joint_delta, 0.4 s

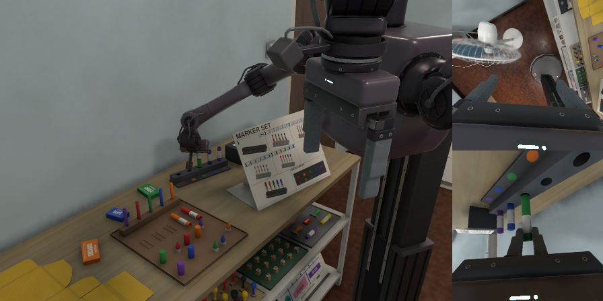R joints 11 60 -31 54 -52 -66 -8, 285 -725 921, -35 -72 -60, 90 -43 0, 17. L joints -2 144 19 105 -84 55 119, 397 344 1416, 0 0 -100, 0 -100 0, 110. Torso joints 922. Base. Camera 670 701 1647, -30 -84 -44, -94 34 -1

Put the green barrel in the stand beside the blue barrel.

R510490483481527507482483 B500500500
